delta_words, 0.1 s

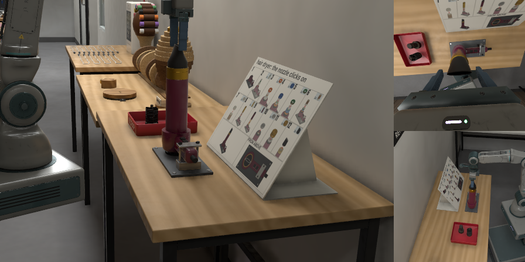R -45 160 1404, 0 100 0, 29 0 -96, 79. Base. Camera 471, 1 27 96, 100 -3 0

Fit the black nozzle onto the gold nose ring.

R left 11 up 34 near 4 tipaway 0 B500500500
